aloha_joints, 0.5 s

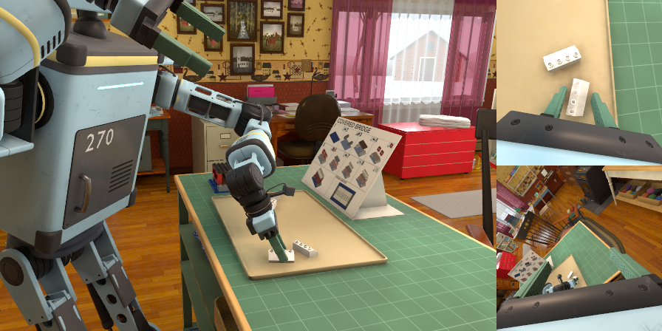R joints 92 59 -27 125 81 -87 -122, 457 -254 511, 74 39 -54, 20 -90 -39, 110. L joints 87 25 -102 101 -139 80 105, 487 109 28, 43 13 -90, 30 -95 0, 46. Torso joints 480. Base. Camera 692 -797 501, -30 92 -26, 95 31 0
[1.514, 0.438, -1.787, 1.770, -2.424, 1.390, 1.831, 0.42, 1.598, 1.034, -0.474, 2.189, 1.416, -1.523, -2.127, 1.00, 0.480, 0.000, 0.000, 0.000]

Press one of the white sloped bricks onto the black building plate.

[1.519, 0.435, -1.804, 1.761, -2.423, 1.374, 1.838, 0.05, 1.597, 1.034, -0.474, 2.189, 1.416, -1.522, -2.128, 1.00, 0.480, 0.000, 0.000, 0.000]
